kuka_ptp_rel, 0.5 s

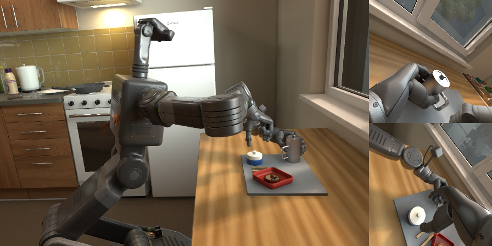R joints 129 80 -116 135 -114 63 -128, 430 -278 100, 1 0 -100, 99 17 1, 72, tips 15 3 125, 24 90 126, 6 90 126, -10 40 65, -21 39 59. L joints 73 -15 -71 45 109 -21 20, 553 -335 61, -36 -88 -30, -93 38 -1, 44, tips 16 -16 124, 22 -74 125, 4 -75 125, -12 -75 121, -28 -70 110. Torso joints 165. Base. Camera -184 -1141 474, 34 90 -27, 93 -37 -7

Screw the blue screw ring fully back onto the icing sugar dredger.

R: PTP_REL {A1 -3.29, A2 1.52, A3 -1.54, A4 1.08, A5 -2.48, A6 -4.15, A7 -3.51}
R: GRIP(71.4)
L: GRIP(29.2)
